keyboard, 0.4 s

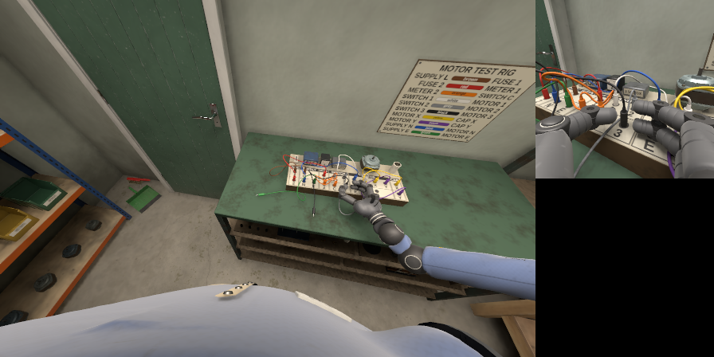R 372 672 491, -26 15 95, 96 6 26, 22, tips 0 -23 158, 15 21 160, -15 23 161. Base. Camera 755, 0 79 62, 100 1 0

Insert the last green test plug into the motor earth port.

> a5 r37 s49 q7 x1 middle 0 -1 0
